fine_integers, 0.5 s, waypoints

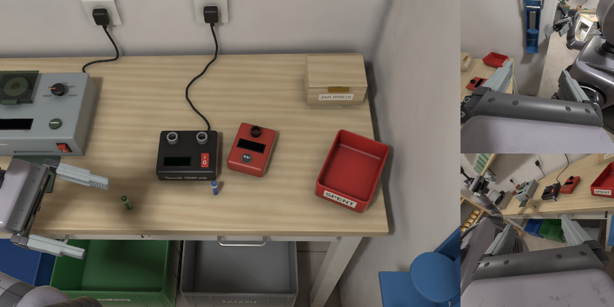R 329 -57 286, 6 95 -31, 88 -20 -43, 94. L 178 313 361, 56 -78 -29, -83 -56 -9, 94. Camera 173 -31 956, 32 40 -86, 73 -69 -5
32937,-5719,28579,-17106,-9750,-7776,9400,17831,31315,36122,18993,-10953,14792,9400

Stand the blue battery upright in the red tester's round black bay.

32946,-5711,28564,-17110,-9752,-7775,9400,28761,34495,21878,23427,-7702,13954,3003
